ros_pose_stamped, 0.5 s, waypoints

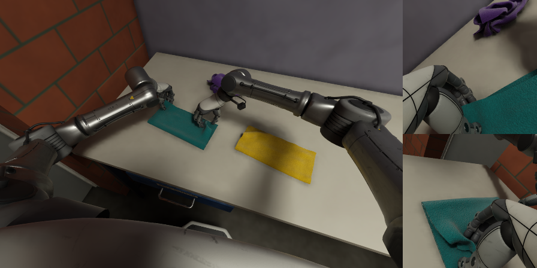R 590 84 847, -1 0 -100, -34 94 0, 34, tips 14 26 134, 25 76 135, 7 76 135, -12 76 131. L 663 299 846, -3 0 -100, -98 20 3, 32, tips 15 -27 134, 25 -75 135, 7 -75 135, -11 -75 131. Base. Head 12 55. Camera 127 17 1437, 56 12 -82, 21 -98 0
right_pose: {position: {x: 0.5897, y: 0.0843, z: 0.8465}, orientation: {x: 0.173, y: -0.985, z: 0.001, w: 0.005}}
right_gripper: {position: 0.0339}
right_thumb: {thumb_x: 0.0145, thumb_y: 0.0258, thumb_z: 0.1342}
right_index: {index_x: 0.0248, index_y: 0.0760, index_z: 0.1352}
right_middle: {middle_x: 0.0066, middle_y: 0.0759, middle_z: 0.1353}
right_ring: {ring_x: -0.0116, ring_y: 0.0765, ring_z: 0.1311}
left_pose: {position: {x: 0.6634, y: 0.2994, z: 0.8457}, orientation: {x: 0.631, y: -0.776, z: -0.011, w: 0.011}}
left_gripper: {position: 0.0317}
left_thumb: {thumb_x: 0.0147, thumb_y: -0.0268, thumb_z: 0.1338}
left_index: {index_x: 0.0246, index_y: -0.0746, index_z: 0.1351}
left_middle: {middle_x: 0.0067, middle_y: -0.0748, middle_z: 0.1350}
left_ring: {ring_x: -0.0113, ring_y: -0.0753, ring_z: 0.1313}
base: {forward: 0.0000, left: 0.0000, turn_left: 0.000}
head: {pan: 0.208, tilt: 0.961}

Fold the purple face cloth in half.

right_pose: {position: {x: 0.5907, y: 0.0812, z: 0.8464}, orientation: {x: 0.173, y: -0.985, z: 0.001, w: 0.005}}
right_gripper: {position: 0.0450}
right_thumb: {thumb_x: 0.0135, thumb_y: 0.0208, thumb_z: 0.1342}
right_index: {index_x: 0.0248, index_y: 0.0811, index_z: 0.1352}
right_middle: {middle_x: 0.0066, middle_y: 0.0809, middle_z: 0.1353}
right_ring: {ring_x: -0.0116, ring_y: 0.0815, ring_z: 0.1311}
left_pose: {position: {x: 0.6667, y: 0.2990, z: 0.8458}, orientation: {x: 0.631, y: -0.776, z: -0.011, w: 0.011}}
left_gripper: {position: 0.0448}
left_thumb: {thumb_x: 0.0137, thumb_y: -0.0209, thumb_z: 0.1338}
left_index: {index_x: 0.0246, index_y: -0.0806, index_z: 0.1351}
left_middle: {middle_x: 0.0066, middle_y: -0.0808, middle_z: 0.1350}
left_ring: {ring_x: -0.0113, ring_y: -0.0813, ring_z: 0.1313}
base: {forward: 0.0000, left: 0.0001, turn_left: 0.000}
head: {pan: 0.206, tilt: 0.961}
